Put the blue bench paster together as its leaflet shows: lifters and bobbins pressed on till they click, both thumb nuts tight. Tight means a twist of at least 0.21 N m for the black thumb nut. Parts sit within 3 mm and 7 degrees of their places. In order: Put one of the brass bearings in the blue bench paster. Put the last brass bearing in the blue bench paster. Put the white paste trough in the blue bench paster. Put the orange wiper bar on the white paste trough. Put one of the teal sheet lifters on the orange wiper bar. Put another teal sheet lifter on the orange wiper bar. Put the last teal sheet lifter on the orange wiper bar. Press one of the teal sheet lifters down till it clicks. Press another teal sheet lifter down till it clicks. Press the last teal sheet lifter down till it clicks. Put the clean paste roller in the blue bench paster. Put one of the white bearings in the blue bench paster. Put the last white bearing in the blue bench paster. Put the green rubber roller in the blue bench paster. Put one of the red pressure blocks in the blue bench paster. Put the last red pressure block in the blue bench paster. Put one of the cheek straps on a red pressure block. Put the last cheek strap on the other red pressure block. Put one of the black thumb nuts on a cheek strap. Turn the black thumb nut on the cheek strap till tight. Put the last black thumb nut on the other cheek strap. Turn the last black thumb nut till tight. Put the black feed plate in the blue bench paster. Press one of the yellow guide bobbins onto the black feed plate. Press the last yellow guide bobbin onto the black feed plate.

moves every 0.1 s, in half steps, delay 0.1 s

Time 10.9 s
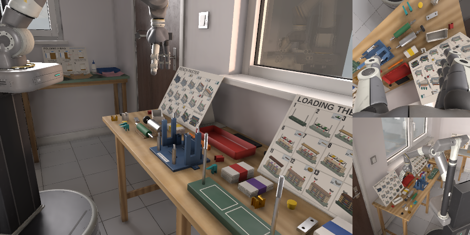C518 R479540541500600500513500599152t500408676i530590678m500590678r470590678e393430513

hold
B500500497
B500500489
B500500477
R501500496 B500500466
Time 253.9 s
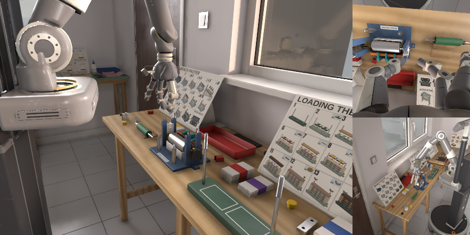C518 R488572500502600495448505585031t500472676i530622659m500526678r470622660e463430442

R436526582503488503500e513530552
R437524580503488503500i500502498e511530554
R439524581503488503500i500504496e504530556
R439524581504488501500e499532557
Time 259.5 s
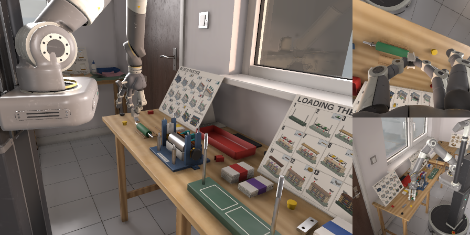C518 R454587533496600504429494571010t500482675i530595676m500515677r470599675e465443466

R549476409498508500500e510460428
R550476407498508502500
R550478407498508502500
R549480409498508500500
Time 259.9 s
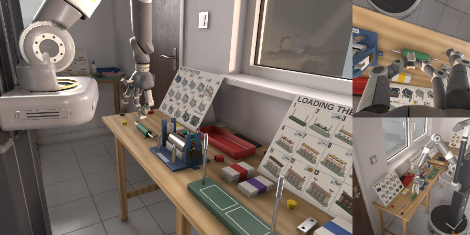C518 R464583515496600504434494574010t500482675i530595676m500515677r470599675e466436453

R549478411500508500500
R547476408500508500500t500515494i500499501m500478490r500498500
R550478407498508502500t500516493m500476489
R550478407498508502500t500517493i500499500m500475488r500498501
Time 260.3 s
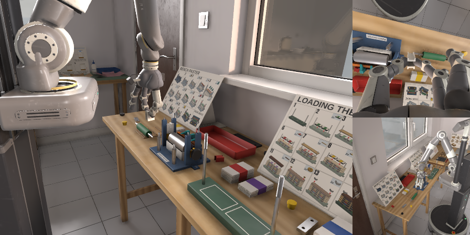C518 R476577491496600505439494579010t500482675i530595676m500515677r470596675e464428432

R549478409498510500500r500498501
R550478407498510500500
R549478409498508500500
R551478409498508500500
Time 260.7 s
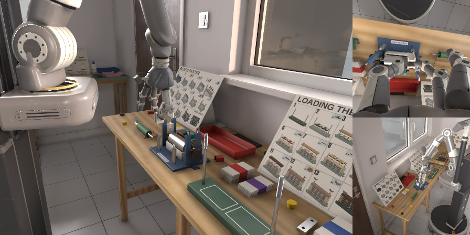C518 R486573473497600505444494582010t500482675i530594676m500515677r470595676e460424421

R553478411500508500500
R564478418500508500500
R575482433498508502500
R585488468
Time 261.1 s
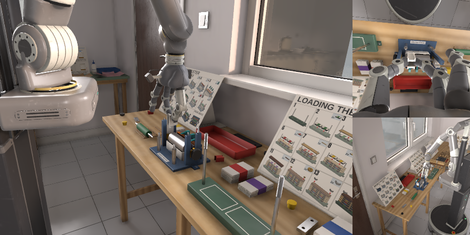C518 R499568454497600506449493586010t500482675i530594676m500515677r470595676e454422410

R586498501498502500500
R562516514
R534532512
R515532507
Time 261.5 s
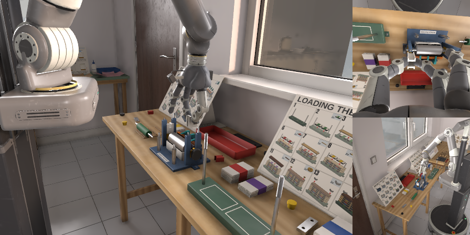C518 R514569453496600505450494586010t500482675i530594676m500515677r470595676e464427407

R503524505
R500512502t500515494m500478490
Rt500509497i500499501m500486495r500498500
R500500500t500507498m500490497r500499500
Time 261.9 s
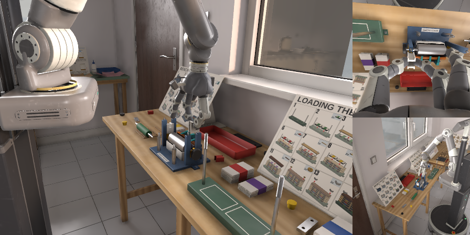C518 R516574454497600505450494586010t500482675i530594676m500515677r470595676e469430408

Ri500500501
Rm500489496
Ri500501500r500501500
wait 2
R500508500502500500500
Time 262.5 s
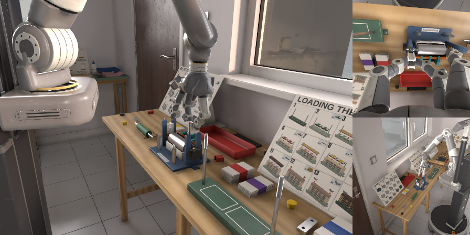C518 R516574454497600505450494586011t500481675i530594677m500516678r470594676e469430408

R500516500
R500522500502500500500
R500524500
R500536500
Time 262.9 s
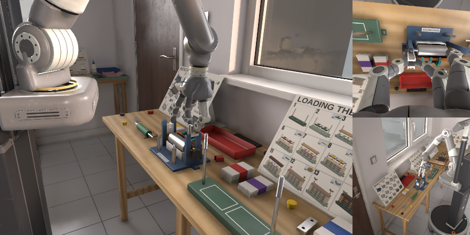C518 R515578454496600506450493586011t500481675i530594677m500516678r470594676e472432407

R500548500500500500500
R500546500t500508497i500500499m500487495
R500536500t500510496m500484493
R498526500t500512495m500481492
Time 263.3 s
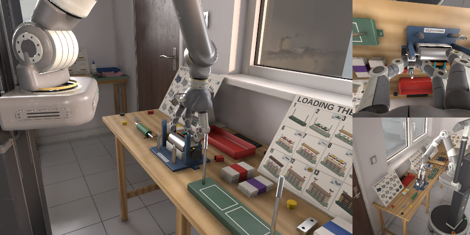C518 R516588454496600506450493586011t500481675i530594677m500516678r470594676e480438409

R500518500t500507497m500489495
R500508500m500489496
hold
Rt500509497m500486495
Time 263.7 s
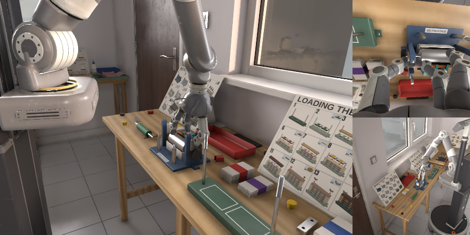C518 R516590454496600506450493586011t500482675i530594676m500516677r470594676e481439410

Rt500508497m500487495
Rt500507498m500489496
Rt500502499m500496499
Rt500499500m500501500
Rt500498500m500502500
R500498500t500496500m500503500
R500484500t500495500m500504500
R500464500t500492500i500514493m500508500r500515492
R500440500t500494500i500520489r500517491
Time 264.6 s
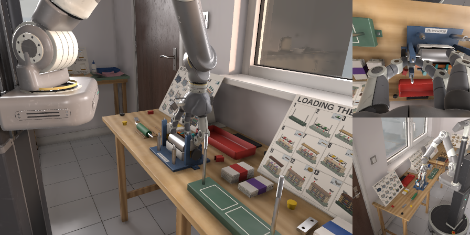C518 R516589454496600506450493586018t500478675i530594676m500519678r470594676e480438410

R498426502r500517490
R494430509500506500500i500515489r500516489
R485446521500514500500i500512491r500514490
R470470542498526500500i500510493r500510492
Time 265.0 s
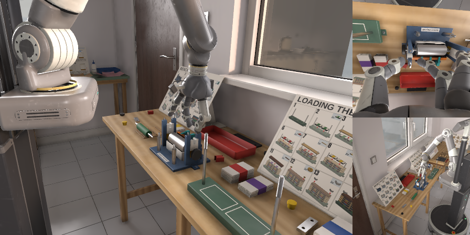C518 R515574455497600506452493587031t500472675i530614665m500526678r470614666e469430408

R455490562498536498500t500495500m500505500r500505496
R446498574497544495500t500493500i500502498m500506500r500503497
R442498577497548493500
R443498579499548494500i500502498r500502498
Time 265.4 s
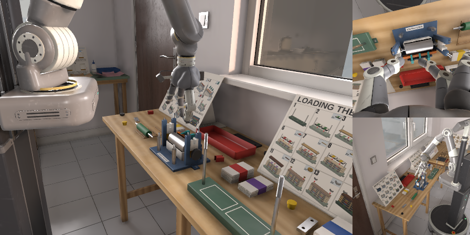C518 R506570467501600505477495597037t500469675i530623659m500530678r470623658e462425418

R444500576499546496500i500504496
R446500574499544496500
R446500574499546496500
R446500576497546495500i500503497
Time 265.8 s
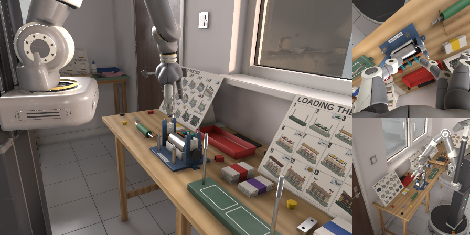C518 R494570484507600502513497599043t500465675i530622660m500532678r470625656e456424432

R444500578497548495500
R441500581497550493500
R438498584499550494500e484514562
R438502584499550494500i500503497e488520563
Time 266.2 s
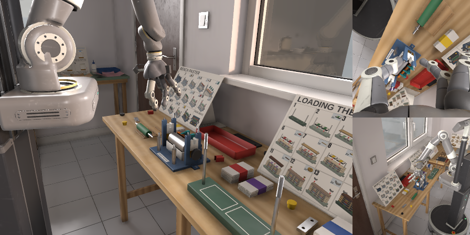C518 R481570502511599496549498587044t500465675i530621660m500532678r470625656e451425446

R440510583497550493500
R443524579497548493500
R452542569499542496500i500503497
R464560551501530496500
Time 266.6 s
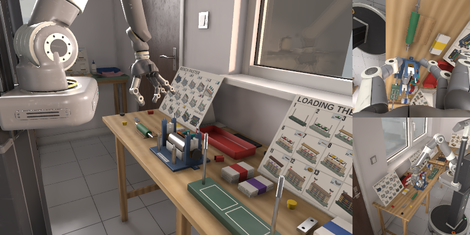C518 R468573520513599489578496562044t500465675i530620661m500532678r470625656e448431462

R480578526500516498500i500503497
R492582510502506500500i500503497
R500572502i500503497
R502556498502500498500i500503497
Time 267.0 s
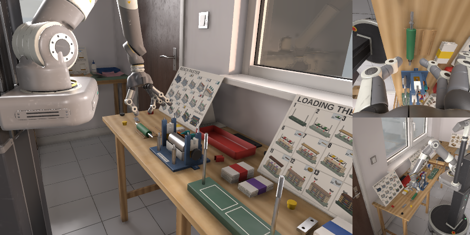C518 R462589528512598486587496549044t500465675i530618663m500532678r470625656e449443477

R500538498
R498522500
R500510498
Ri500506495
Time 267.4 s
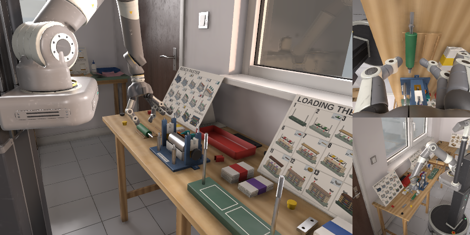C518 R462598528513598487587495549044t500465675i530616665m500532678r470625656e449448482

hold
R500500500
Ri500505496
Ri500505496
